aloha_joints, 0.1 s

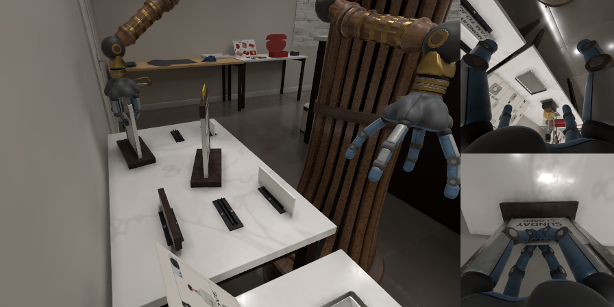R joints 73 71 -121 59 89 -55 -35, 562 -726 156, 0 0 -100, 90 44 0, 8, tips 0 -13 179, 12 -2 177, -2 15 178, -14 3 179. L joints -93 57 142 131 -18 -76 -75, 389 207 209, 25 -3 -97, -94 22 -25, 195, tips 0 110 179, 110 0 179, 0 -110 179, -110 0 179. Torso joints 667. Base. Camera 1022 234 519, -67 -58 -47, -65 76 0
[-1.615, 0.996, 2.473, 2.291, -0.306, -1.335, -1.306, 1.00, 0.000, 0.110, 0.179, 0.110, 0.000, 0.179, 0.000, -0.110, 0.179, -0.110, 0.000, 0.179, 1.278, 1.247, -2.109, 1.025, 1.546, -0.952, -0.616, 0.04, 0.000, -0.013, 0.179, 0.012, -0.002, 0.177, -0.002, 0.015, 0.178, -0.014, 0.003, 0.179, 0.667, 0.000, 0.000, 0.000]

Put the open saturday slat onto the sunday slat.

[-1.615, 0.997, 2.472, 2.290, -0.308, -1.334, -1.305, 1.00, 0.000, 0.110, 0.179, 0.110, 0.000, 0.179, 0.000, -0.110, 0.179, -0.110, 0.000, 0.179, 1.276, 1.244, -2.108, 1.019, 1.548, -0.952, -0.620, 0.05, 0.000, -0.015, 0.178, 0.014, -0.001, 0.177, -0.001, 0.016, 0.177, -0.015, 0.002, 0.178, 0.667, 0.000, 0.000, 0.000]
